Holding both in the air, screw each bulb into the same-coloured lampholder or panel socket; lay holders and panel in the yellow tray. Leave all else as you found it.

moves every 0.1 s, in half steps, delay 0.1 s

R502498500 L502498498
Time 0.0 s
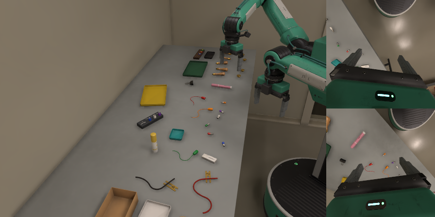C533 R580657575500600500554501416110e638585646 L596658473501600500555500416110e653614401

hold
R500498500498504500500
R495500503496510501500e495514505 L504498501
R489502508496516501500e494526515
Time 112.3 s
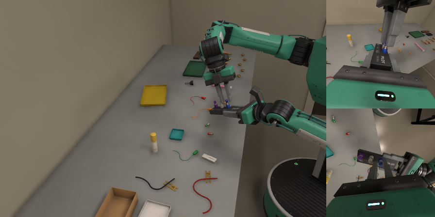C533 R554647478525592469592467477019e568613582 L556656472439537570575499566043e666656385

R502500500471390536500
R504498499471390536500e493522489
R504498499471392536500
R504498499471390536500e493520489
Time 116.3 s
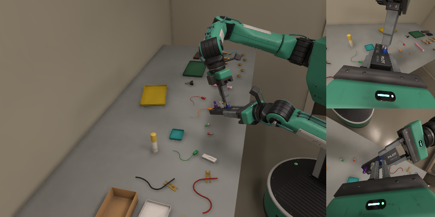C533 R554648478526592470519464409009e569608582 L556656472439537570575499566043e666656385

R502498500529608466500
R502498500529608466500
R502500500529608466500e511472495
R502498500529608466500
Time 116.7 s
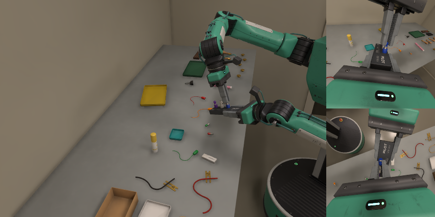C533 R555648478525592469441490420009e571602582 L556656472439537570575500566043e666656385

R502496500529606466500e514466490
R502498500529606466500
R502498500529600470500
R502498500519566480500
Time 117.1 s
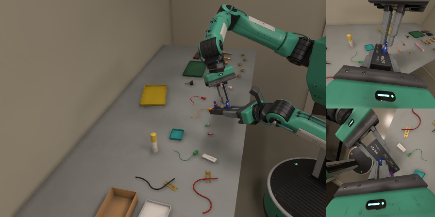C533 R555648478526591469404522485009e574595582 L556656472439537570575499566043e666656385

hold
hold
hold
R502498500500498502510
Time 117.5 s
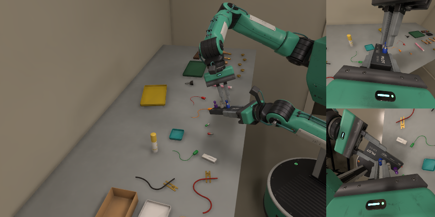C533 R555648478525592469404528505009e575593581 L556656472439537570575499566043e666656385

R502498500497488506500e499500494
R504498501488452516500
R504498499478414529500e486526498
R504498499471396534500
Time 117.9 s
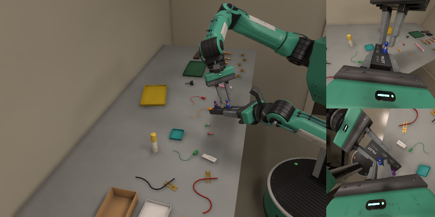C533 R555648478525592469404520481019e575594581 L556656472439537570575499566043e666656385

R504498499471392534500e484534498
R502498500471394534500
R502498500471394536500e486530496
R504498499471392536500
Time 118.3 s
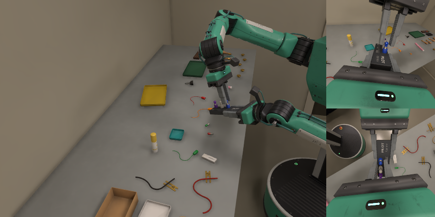C533 R554648478525592469444488418019e572601582 L556656472439537570575499566043e666656385

R506498499471392536500
R504498499471392534500e489530492
R502498500471392534500
R502498498471392536500e491524493
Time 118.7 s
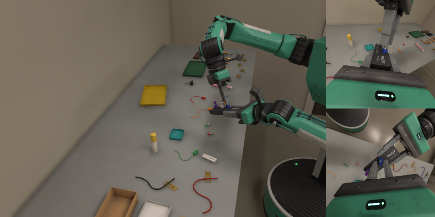C533 R555648478525592469523463410019e570607583 L556656472439537570575499566043e666656385

R502498500471394536500
R504498499471394536500
R504498499473394535500e493522491
R504498499473392535500
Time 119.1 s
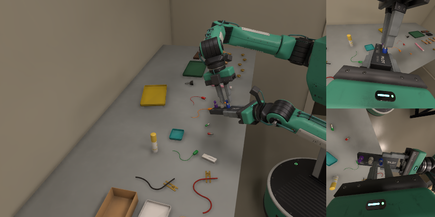C533 R554648478525592469581463454019e568613582 L556656472439537570575499566043e666656385

R504496499471392536500
R504498501471392536500e493526493
R502498500471394536500
R504498499471392536500e495518491
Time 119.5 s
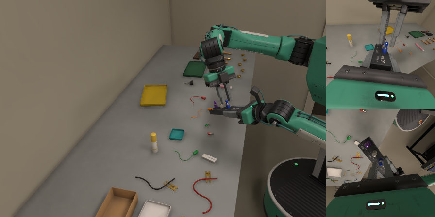C533 R554648478525592469590489542019e567617581 L556656472439537570575499566043e666656385

R504498499471392534500
R504498499471394534500e495520491
R502498500471394536500
R502498500471392536500e495522491
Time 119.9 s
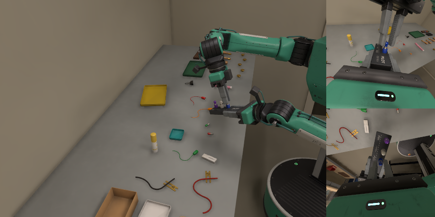C533 R555648478525592469534521592019e566622580 L556656472439537570575499566043e666656385

R504498501471392536500
R504498499471392536500e497518493
R502498498471392536500
R502496498471394534500
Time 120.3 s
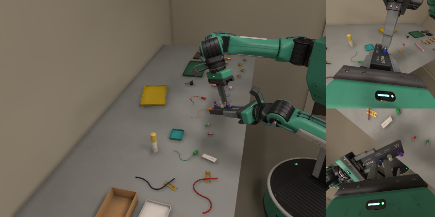C533 R554648478525592469453539579019e565626580 L556656472439537570575499566043e666656385

R504498501473400533500e497516492
R504500501483436522500
R504498501493476507500
hold
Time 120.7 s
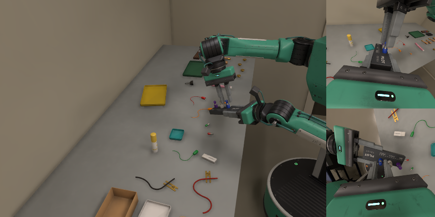C533 R555648478525592469413535534019e564628579 L556656472439537570575499566043e666656385

R502498498500500500500
R502498498500500500487
R504498499502504500500
R504498501505514497500
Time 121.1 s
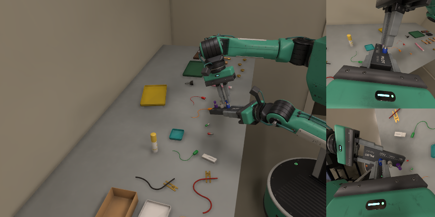C533 R554648478525592469413535533010e564629578 L556656472439537570575499566043e666656385

R504498501512548486500
R502498500522584473496e502488502
R504498501529602466500
R504498501531606464500e502480498
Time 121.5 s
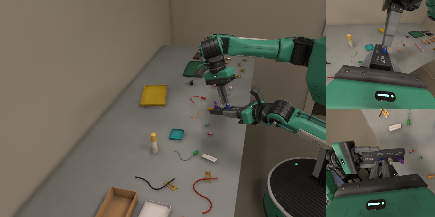C533 R554648478525592469440540570009e565628579 L556656472439537570575499566043e666656385

R504498499529606466500
R504498499529608466500e502478498
R504498501529608466500
R504498501529608464500
